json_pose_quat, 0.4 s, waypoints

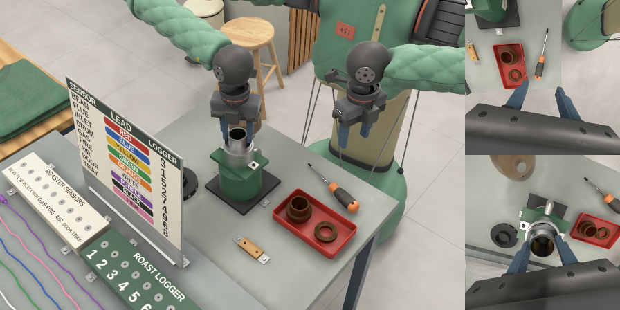R 684 -85 198, 0 0 -100, -36 93 0, 49. L 568 164 221, 0 0 -100, -89 45 0, 54. Camera 1343 394 989, -55 -42 -72, -56 83 -5
{"right": {"position": [0.684, -0.085, 0.198], "rotation": [0.002, -0.184, 0.983, 0.000], "gripper": 0.049}, "left": {"position": [0.568, 0.164, 0.221], "rotation": [0.002, 0.522, -0.853, 0.001], "gripper": 0.054}}

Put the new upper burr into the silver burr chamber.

{"right": {"position": [0.683, -0.084, 0.198], "rotation": [0.001, -0.185, 0.983, 0.000], "gripper": 0.039}, "left": {"position": [0.568, 0.164, 0.222]}}
